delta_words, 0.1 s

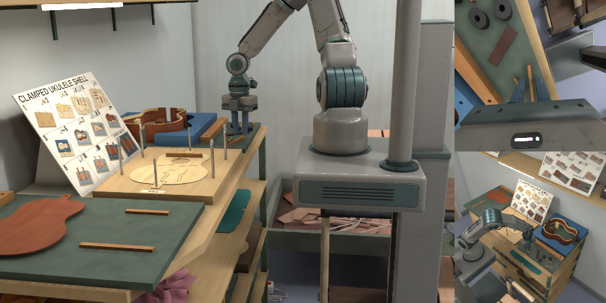R 29 417 1646, 0 100 0, 88 0 -48, 23. Base. Camera 1346, -1 28 96, 100 4 0

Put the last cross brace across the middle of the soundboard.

R down 14 near 1 ccw 1 B500500500
